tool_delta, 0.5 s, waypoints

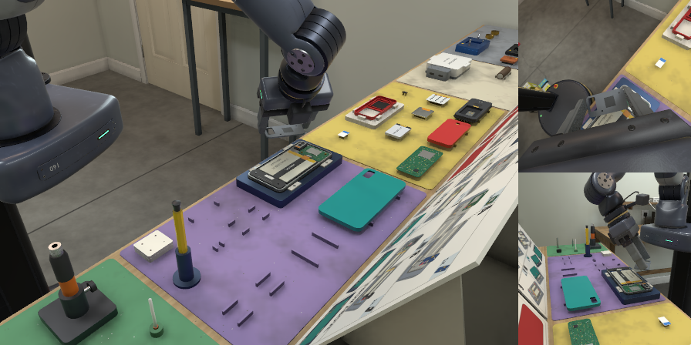R 41 367 715, -13 82 55, 97 0 23, 71. Base. Camera 449, -1 55 83, 100 1 0

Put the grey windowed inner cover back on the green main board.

R482545518446499579495 B500500500
